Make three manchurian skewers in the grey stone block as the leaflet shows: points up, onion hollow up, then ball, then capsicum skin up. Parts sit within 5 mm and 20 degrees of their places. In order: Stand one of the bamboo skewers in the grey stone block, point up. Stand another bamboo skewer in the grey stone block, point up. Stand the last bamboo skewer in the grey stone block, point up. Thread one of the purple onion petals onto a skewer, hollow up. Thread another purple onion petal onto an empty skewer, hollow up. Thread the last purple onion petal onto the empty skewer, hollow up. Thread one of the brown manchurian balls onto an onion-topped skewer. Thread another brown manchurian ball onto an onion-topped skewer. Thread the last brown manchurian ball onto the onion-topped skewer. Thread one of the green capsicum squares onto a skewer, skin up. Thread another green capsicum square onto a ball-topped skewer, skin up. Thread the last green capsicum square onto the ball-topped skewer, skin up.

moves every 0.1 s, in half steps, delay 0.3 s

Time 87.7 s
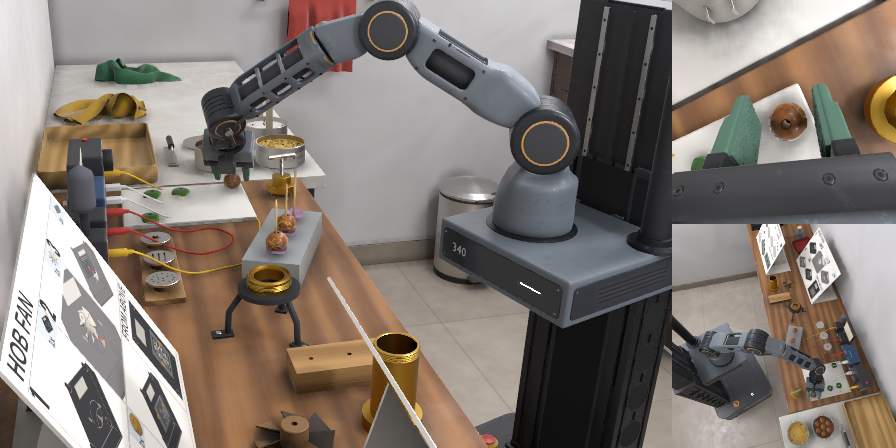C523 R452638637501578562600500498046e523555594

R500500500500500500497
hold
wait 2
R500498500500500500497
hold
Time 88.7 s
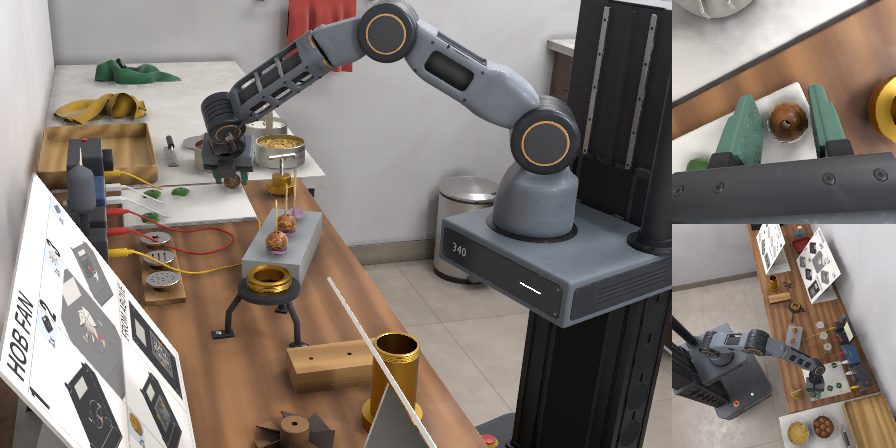C523 R452639637501578563600500498040e523556594

R500500500500500500497
hold
R500500500500500500497
hold
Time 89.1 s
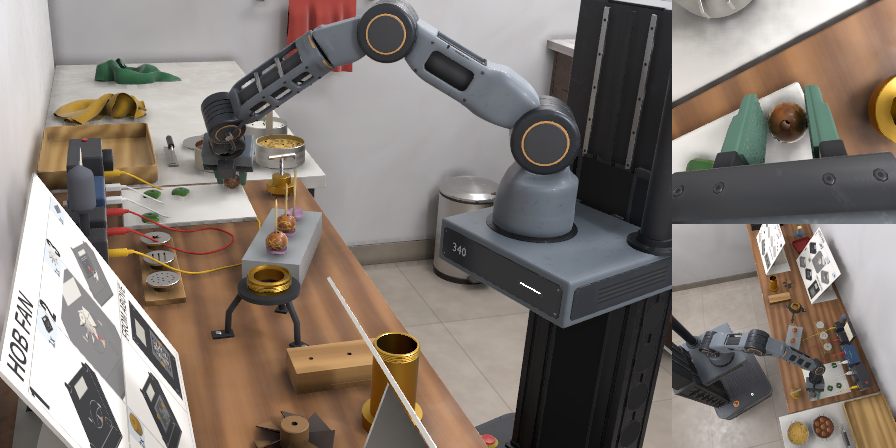C523 R452640637501578563600500498034e523556594

R501496498
R503472495500496500500
R507444488502492501497
R511416481502488501500
R516402474502486501500
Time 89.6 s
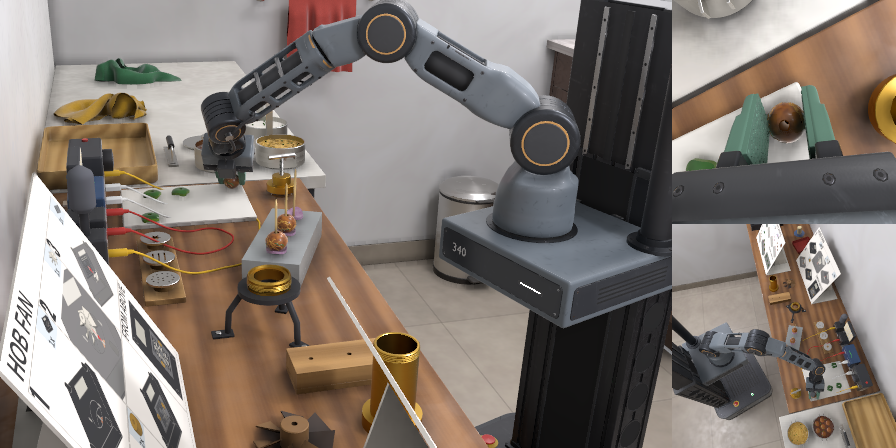C523 R452639637501578562600500498030e523556594

R521398466500480500500
R528404454500476500500
R535418442500470500500
R542436434501464498500
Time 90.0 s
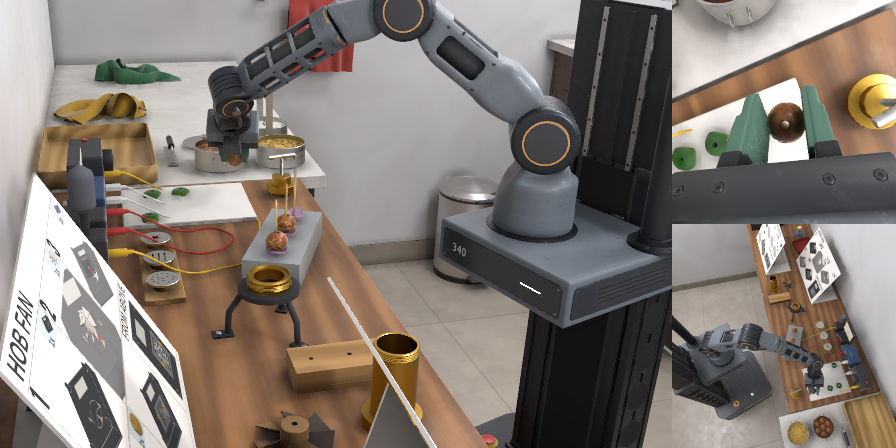C523 R454624633495577563600501506030e530545591

R545456429501460498500
R545474427501460498500
R545488427499462497500
R545496427499462497500
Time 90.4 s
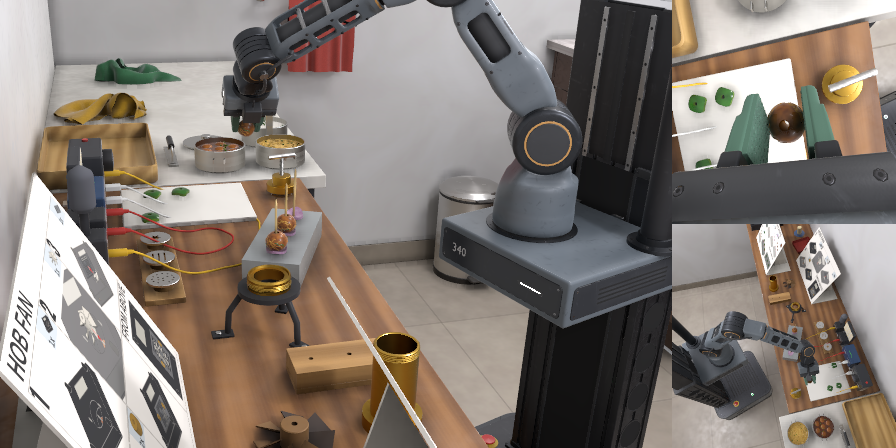C523 R461607622482577561596501528030e546530586

R546500425498460499500
R545502427498460499500
R545502427498460499500
R544502428500462500500
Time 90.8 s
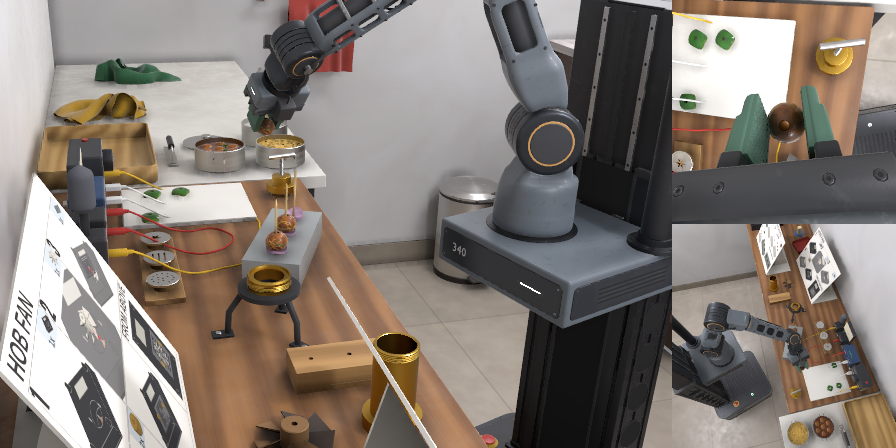C523 R471603607466578553584500554030e561522582

R539504432500464500500
R535506435500464500500
R529508441498466499500
R526510446498470499500
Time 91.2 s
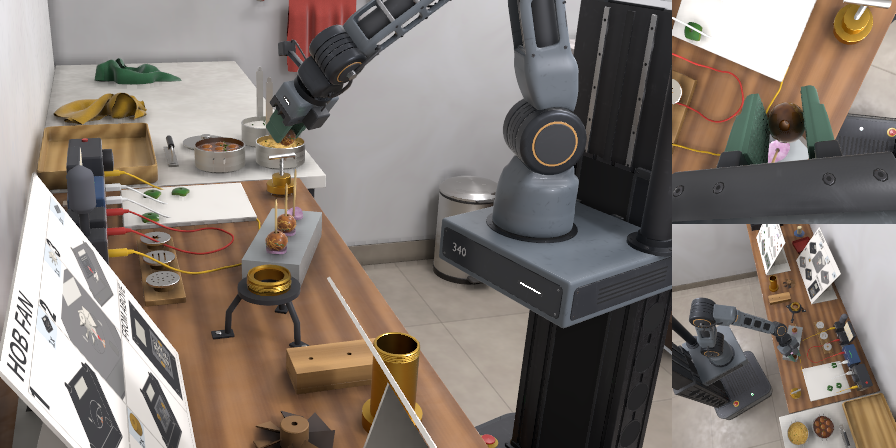C523 R480603592453578542566500575030e575519580

R520510456498474499500
R515510464500478500500
R508506479500488500500
hold
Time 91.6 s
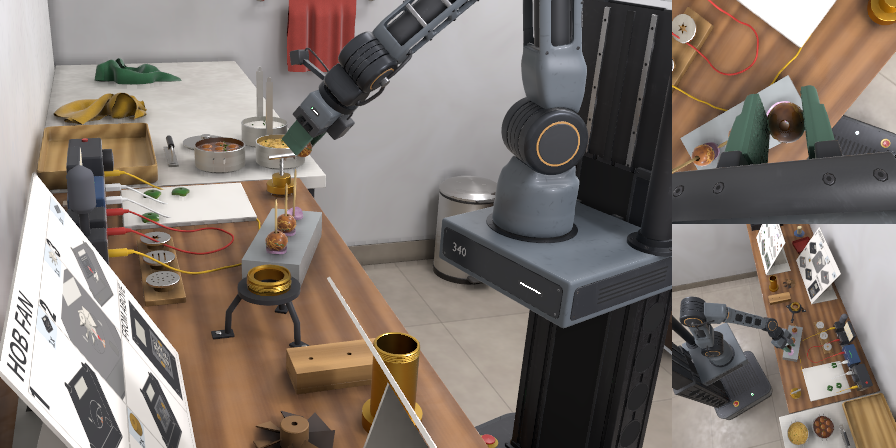C523 R487604580444578529546500589030e583517580

hold
hold
R480504509
R465508516
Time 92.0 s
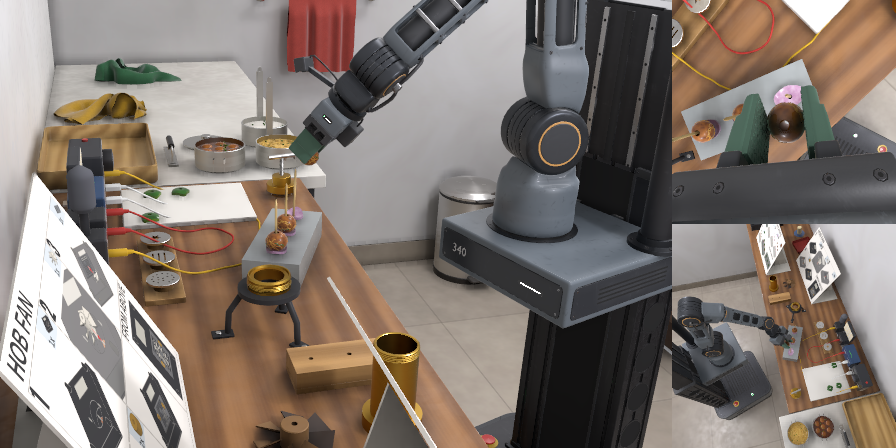C523 R489606575442578523537500593030e585517581

R469510512
R485510505
R497516501
R500530500
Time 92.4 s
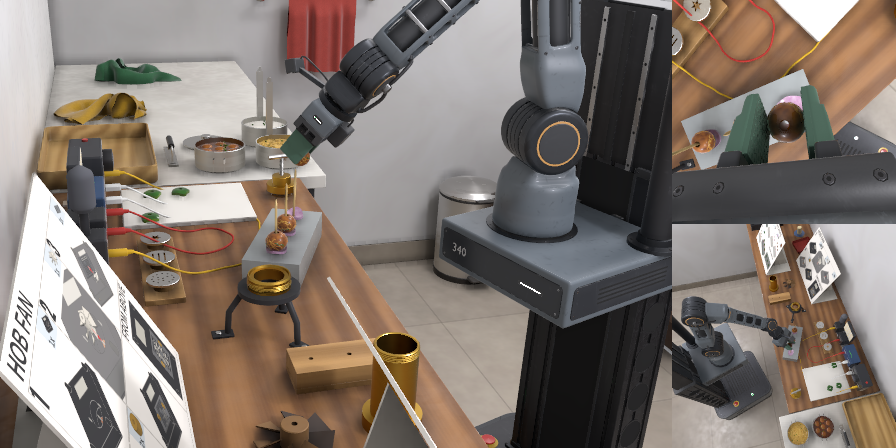C523 R484607577442578523537500593030e581518580

R498550499
R498566496
R496570495
R497564498
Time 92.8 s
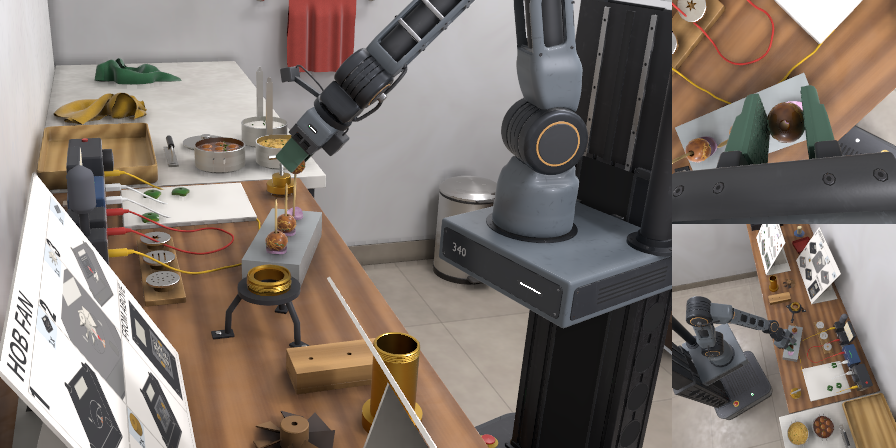C523 R483612577442578523537500593030e577518579

R498552499
R500540500498500499500
R501522498
hold
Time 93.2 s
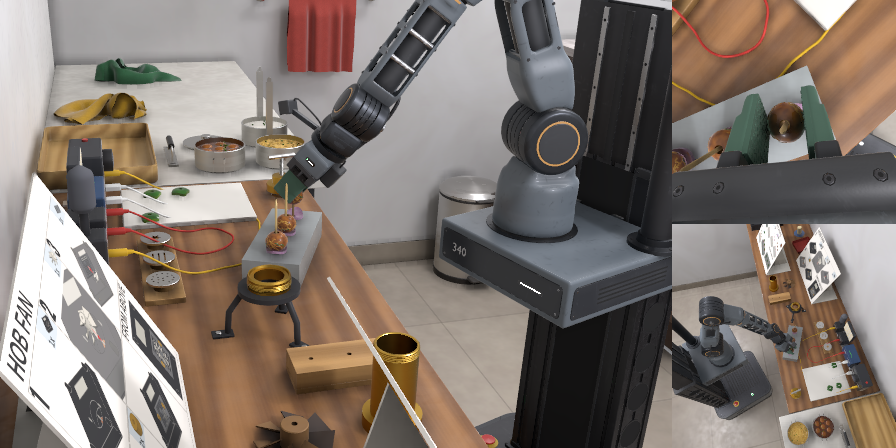C523 R483625576442578523537500593030e566521577

R500500500
hold
R500500500500500500514
R500500500
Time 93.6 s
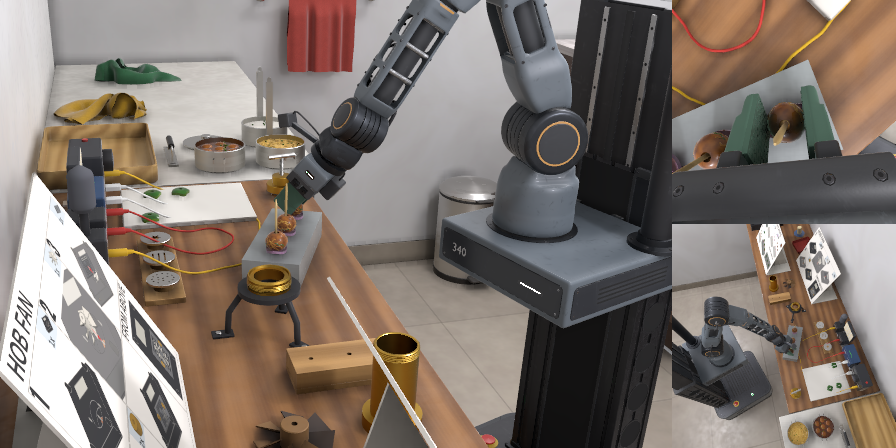C523 R483629576442578523537500593030e562522576

hold
hold
hold
hold
R503496499
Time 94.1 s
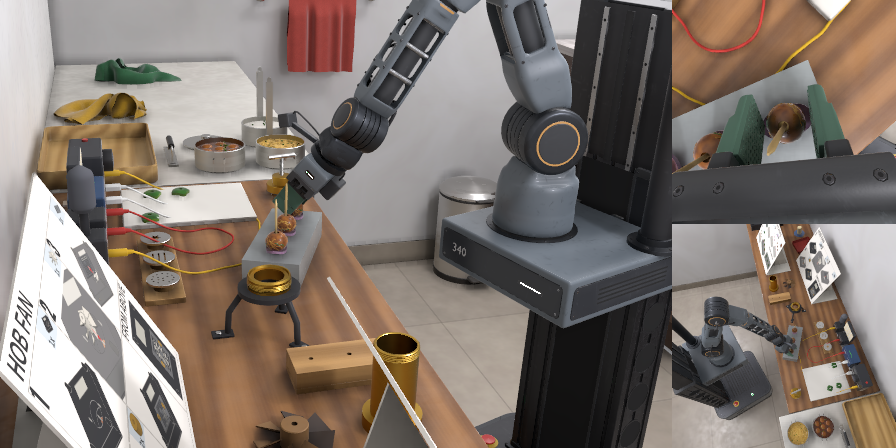C523 R483629576442578523537500593044e562522576

R509478496
R518456494502500501500
R523432493
R520420498500498500500
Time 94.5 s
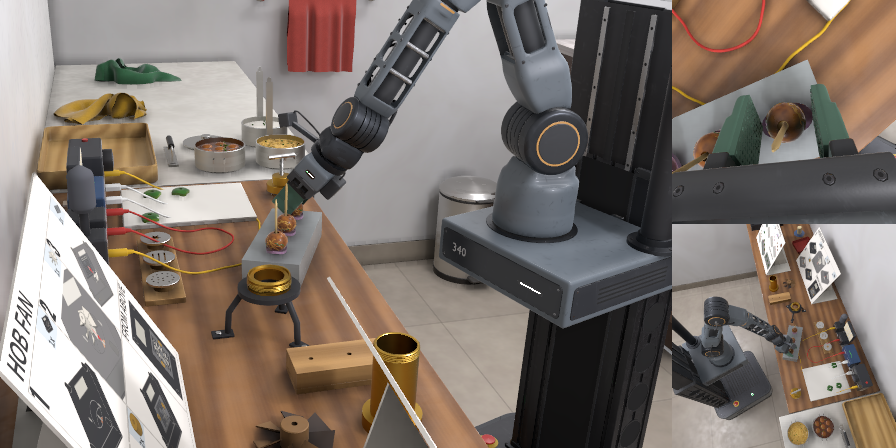C523 R483629576442578523537500593044e562522576

R494416517501496503500
R463426541503494507500
R431454559505492510500
R414478567505490515500
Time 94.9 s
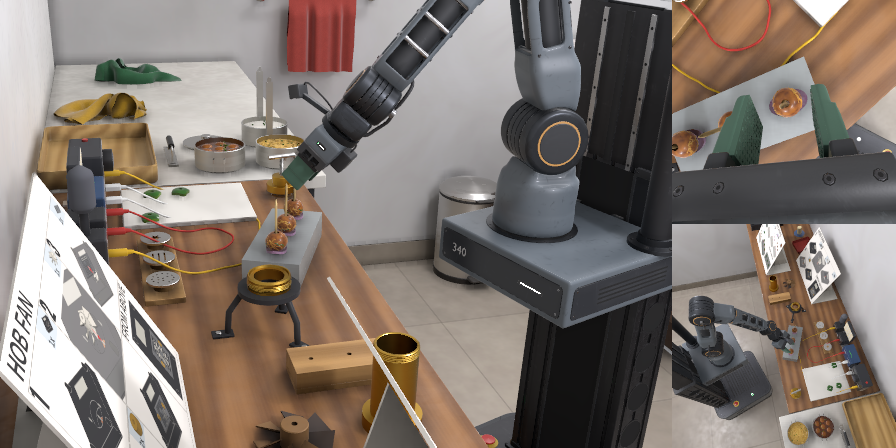C523 R487615576441578523536500593044e575519578

R407494568501488517500
R407498568498486515500
R414502565495482511500
R421502557493482507500
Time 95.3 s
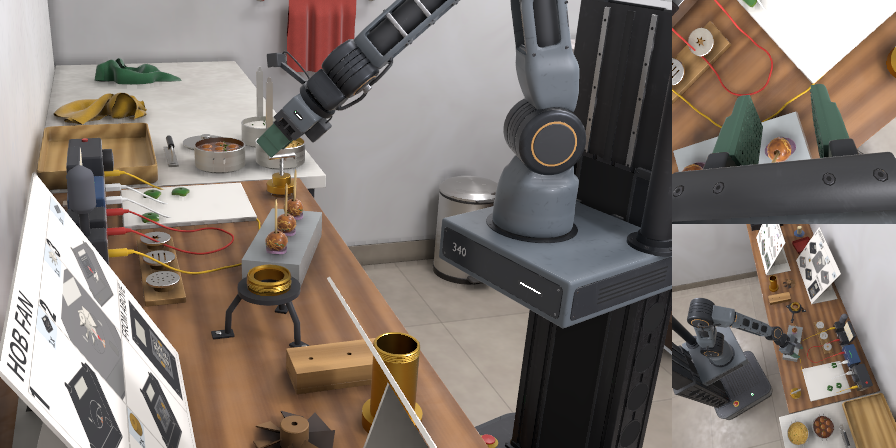C523 R472606587434572520530501595044e575519581

R441502543493486503500
R462502528497490498500
R474502519499492495500e476512513
R472502518496494495500
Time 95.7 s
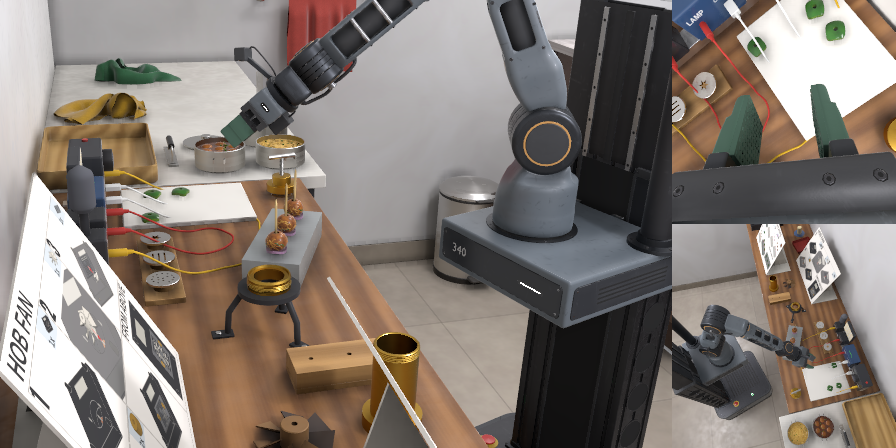C523 R455607600427567509519507598044e561523585

R473506521496496495500
R470500526498494496500
R455520536499492490500
R436534548499492483500
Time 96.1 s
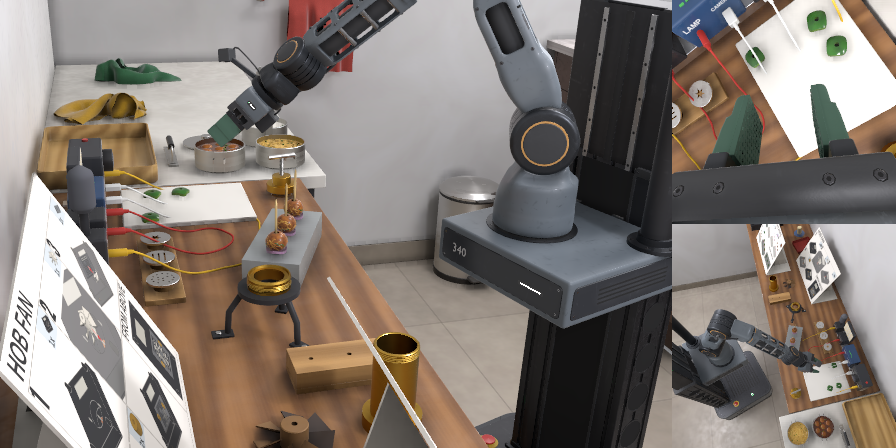C523 R449608604428569504514509599044e555526589

R433548555502494478500
R439554554505498480500
R446558547507502481500
R450562540508504484500
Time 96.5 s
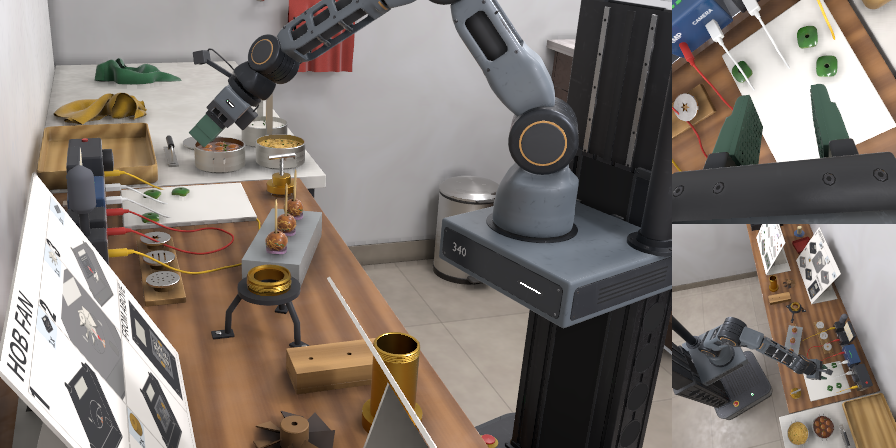C523 R438613612434575499509509599044e545532593

R460560534508504486500
R470550526506504490500
R483530513
R493512503503502499500
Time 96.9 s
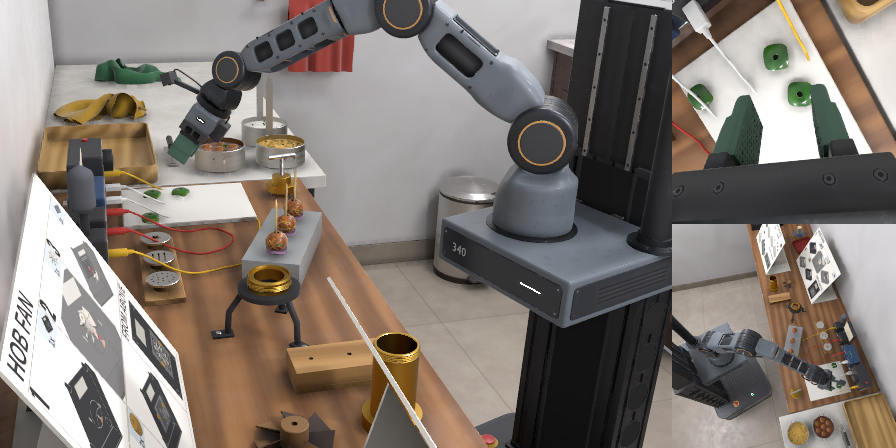C523 R427625622445584503511503599044e531547599

hold
R501498498
hold
hold
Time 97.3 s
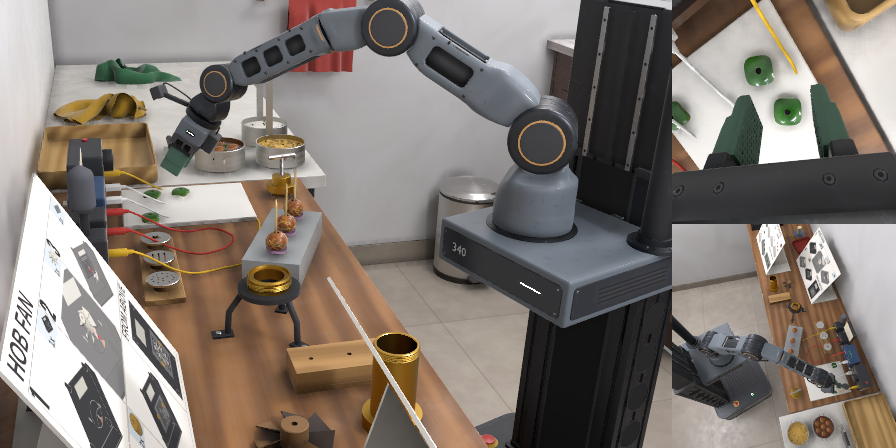C523 R424631624448585507513500599044e525555600

R498522496
R496546495498502499500
R496556495
R498548496500502500500
R501528498
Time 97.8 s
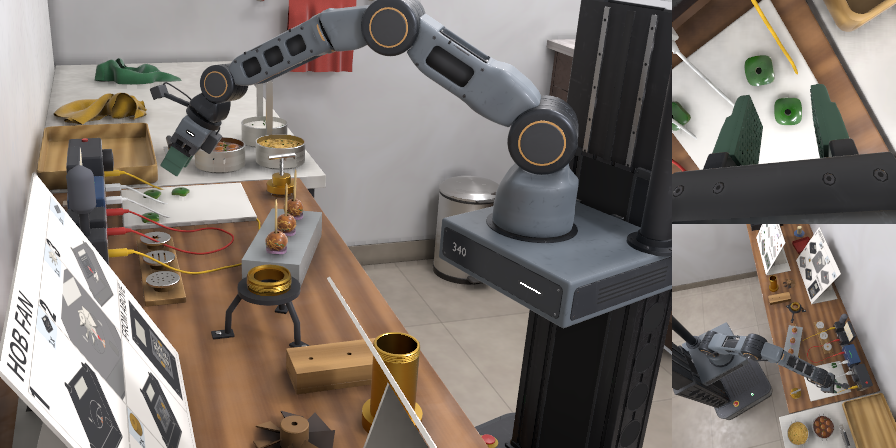C523 R424632624448585507513500599044e525555600

hold
hold
hold
R500500500500500500497
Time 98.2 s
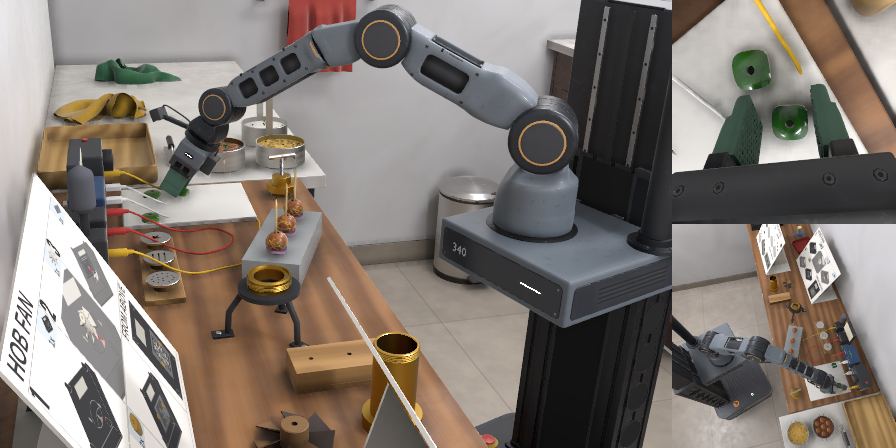C523 R424642623449586507514500599044e522560600

hold
hold
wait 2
R500500500500500500497
hold
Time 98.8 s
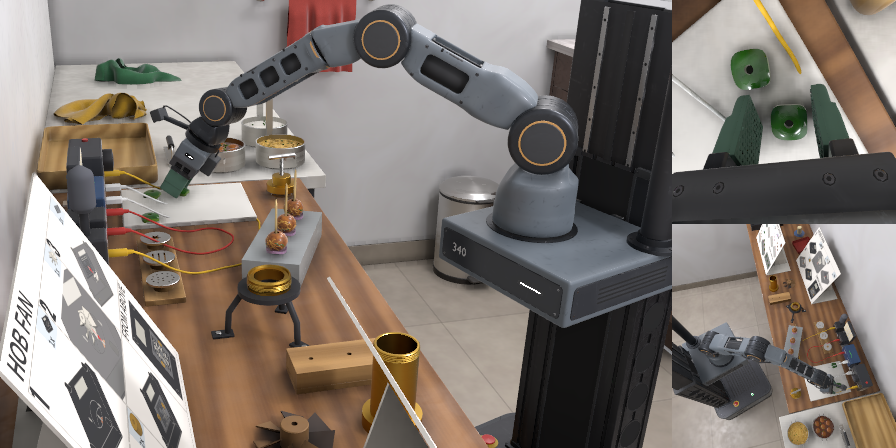C523 R424642623448585507514500599044e522560600

R500500500500500500497
hold
R498500499500500500497
hold
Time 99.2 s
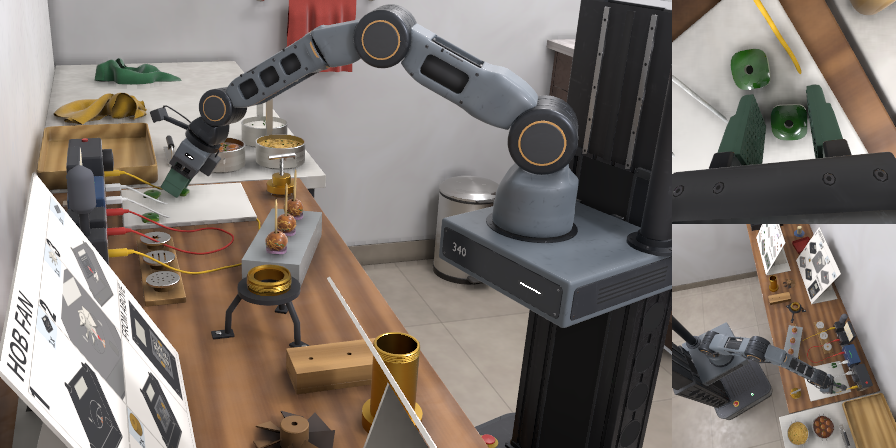C523 R424642623448585507514500599038e522560601

R500500500500500500497
hold
R500500500500500500497
R500500500
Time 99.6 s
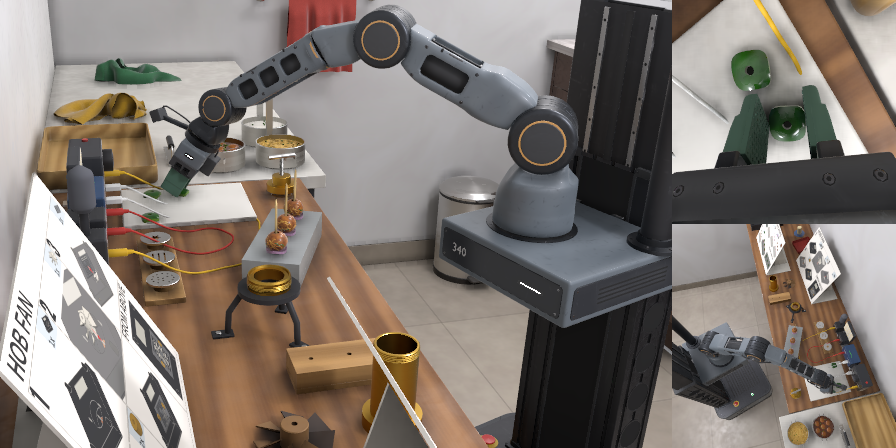C523 R424642623448585507514500599032e522560600

hold
R501496498
R504474493
R509448485
R517422475499498502500
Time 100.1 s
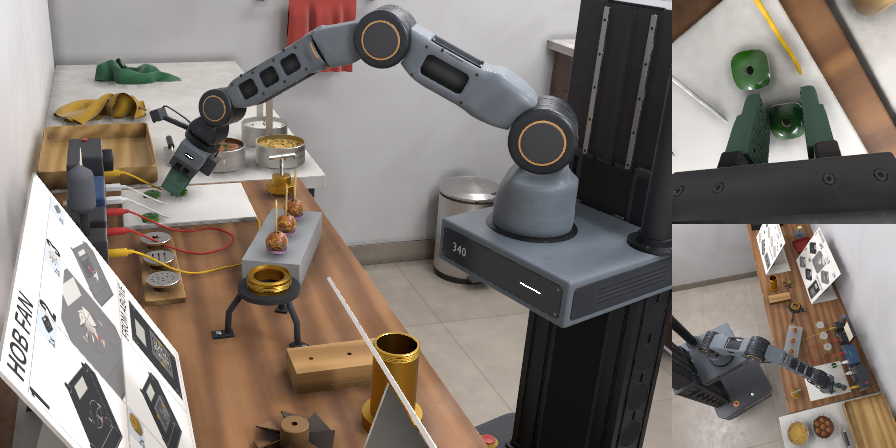C523 R424642623448585507514500599029e522560600

R521408469498496503500
R526402462496492507500
R531406453492490509500
R539416440490490513500
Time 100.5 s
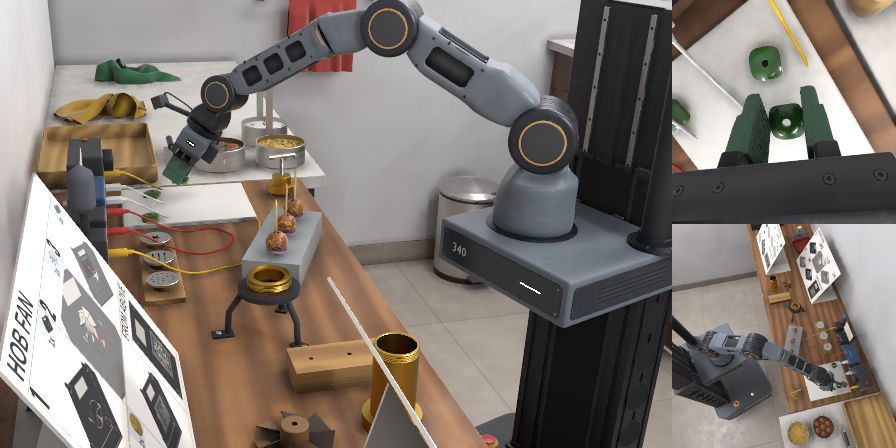C523 R426632620448585507514501599029e526553599

R546428428489488514500
R553446417490488517500
R556462412490490520500
R558478409495496520500
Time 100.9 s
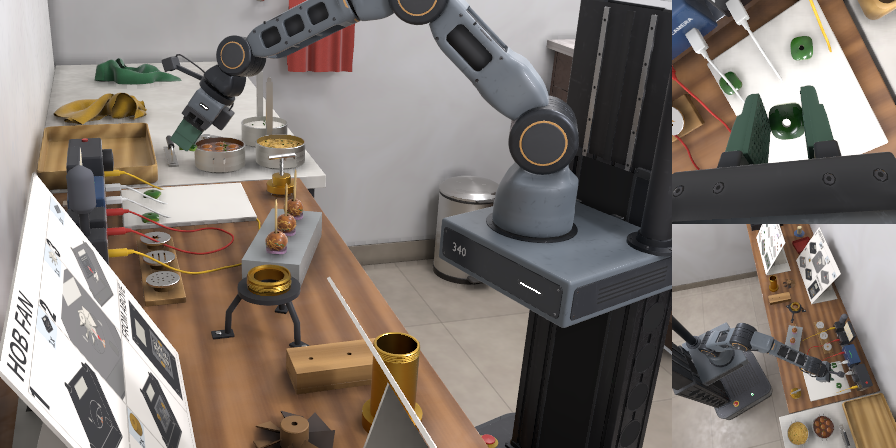C523 R432613611442582500508506600029e537539594

R561488408497500520500
R559496414501506517500
R554500423504508512500
R543500437505508508500
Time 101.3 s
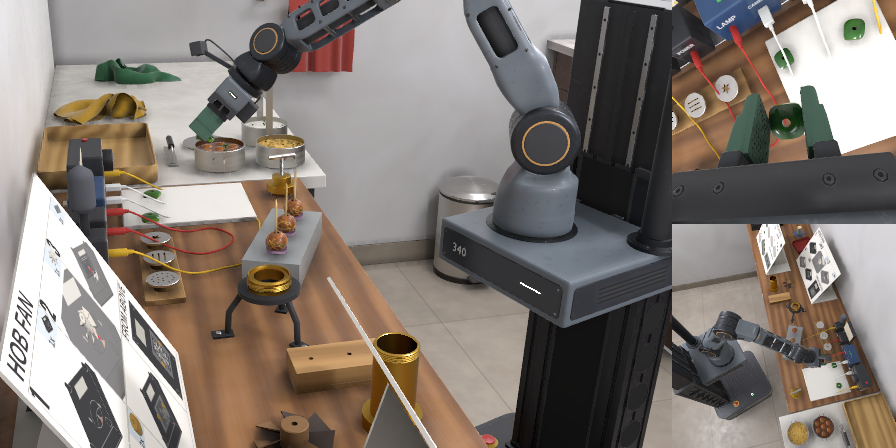C523 R444604593432573491500512599029e552527587

R534502453505506503500
R529502464505506499500
R530502462507506497500e520492486
R536498449506508494500e528500484
